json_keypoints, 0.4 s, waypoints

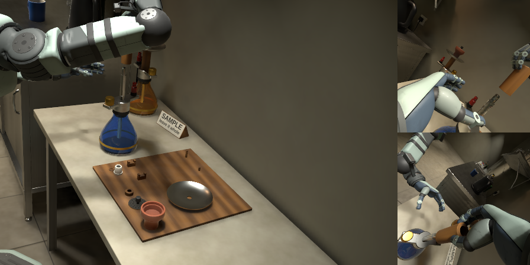R 466 -240 401, 0 -1 -100, 65 76 -1, 24, tips 13 19 104, 20 54 105, 5 58 105, -9 36 47. L 450 -138 270, 16 -99 -1, -99 -16 0, 76, tips 12 5 104, 18 -83 105, 3 -84 105, -10 -83 102. Base. Camera -751 -937 834, 84 28 -46, 39 -91 15
{"right": {"points": [466.3, -239.7, 521.1, 451.5, -257.3, 401.3, 480.2, -223.7, 400.9], "thumb": [12.7, 19.2, 104.3], "index": [20.2, 54.4, 104.9], "middle": [5.0, 57.5, 105.5], "ring": [-9.1, 36.2, 46.7]}, "left": {"points": [431.3, -19.9, 270.7, 403.0, -146.0, 269.8, 497.7, -130.7, 269.7], "thumb": [12.3, 4.8, 104.2], "index": [17.8, -83.4, 105.5], "middle": [3.0, -83.9, 105.5], "ring": [-10.0, -83.5, 102.3]}, "base": [0.0, 0.0, 0.000]}

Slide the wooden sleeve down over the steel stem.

{"right": {"points": [466.3, -237.4, 515.8, 455.8, -248.4, 395.8, 474.5, -226.1, 395.7], "thumb": [13.5, 32.7, 101.2], "index": [19.5, 50.1, 103.8], "middle": [4.8, 48.6, 102.4], "ring": [-9.1, 36.3, 46.6]}, "left": {"points": [431.6, -20.6, 270.8, 403.4, -146.6, 269.8, 498.0, -131.4, 269.6], "thumb": [12.1, 4.9, 104.2], "index": [17.8, -84.0, 105.6], "middle": [2.9, -83.7, 105.5], "ring": [-9.9, -83.1, 102.2]}, "base": [0.0, 0.2, 0.000]}
